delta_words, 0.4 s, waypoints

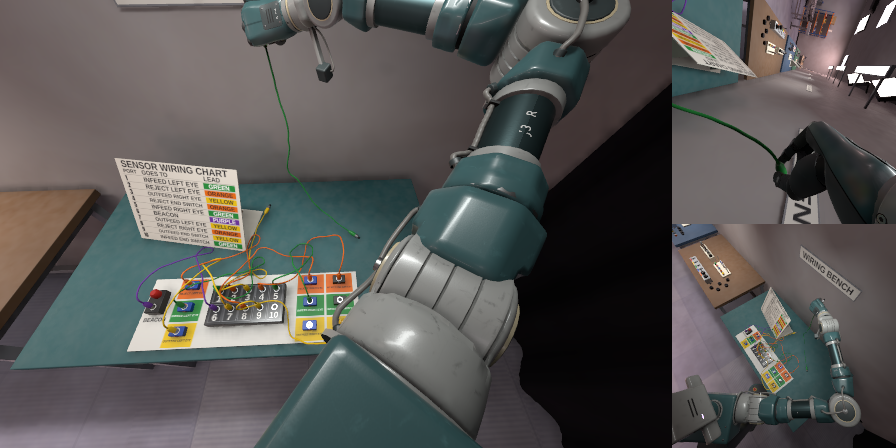R -165 183 633, -31 44 84, -94 -3 -33, 3, tips 13 33 124, 16 57 126, 7 45 63, -10 44 55, -22 42 51. Base. Head -53 55. Camera 750, 0 82 57, 100 0 0

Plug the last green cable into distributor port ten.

R left 23 up 54 away 17 tipaway 3 cw 3 tipleft 1 close 3t502514496i502486495m500500500r500500500l500500500 B500500500 E500499
